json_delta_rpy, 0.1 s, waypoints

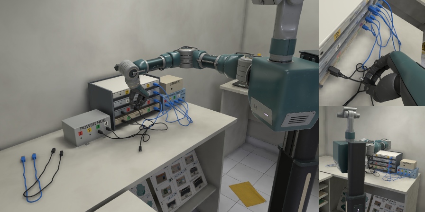R 519 -412 158, 28 -4 -96, -80 -56 -21, 8, tips 15 36 124, 24 59 125, 6 59 125, -10 43 56, -22 42 51. Base. Camera 590 757 639, -15 -91 -38, -99 17 -1

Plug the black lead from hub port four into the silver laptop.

{"arm": {"position": {"x": 2.6, "y": -3.3, "z": -0.4}, "rotation": {"roll": 0.0, "pitch": 0.0, "yaw": -0.4}, "grip": 0.00, "thumb": {"thumb_x": 2.0, "thumb_y": 17.3, "thumb_z": -6.0}, "index": {"index_x": -1.4, "index_y": -7.9, "index_z": -2.9}, "middle": {"middle_x": -0.9, "middle_y": -9.1, "middle_z": -3.9}, "ring": {"ring_x": -0.1, "ring_y": 0.3, "ring_z": -0.1}, "little": {"little_x": 0.5, "little_y": -0.4, "little_z": 0.2}}}
